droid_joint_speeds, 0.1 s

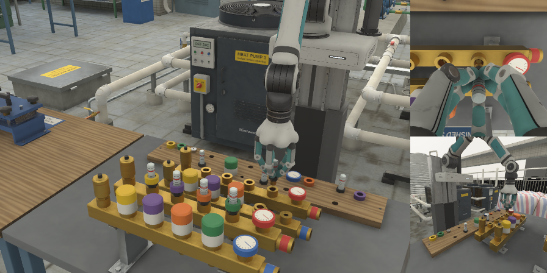R joints -10 49 91 1 40 -27, 635 104 148, 0 1 -100, 80 60 0, 11, tips 0 -13 147, 12 -4 147, 8 11 146, -8 11 147, -13 -4 147. Torso joints 868. Base. Camera 1520 390 712, -78 -43 -45, -49 87 0

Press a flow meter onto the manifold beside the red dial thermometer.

[0.01, 0.01, -0.01, 0.00, 0.00, -0.01, 1.00, 0.000, 0.000, 0.000, 0.000, 0.000, 0.000, 0.000, 0.000, 0.000, 0.000, 0.000, 0.000, 0.000, 0.000, 0.000, 0.000, 0.000, 0.000, 0.00]
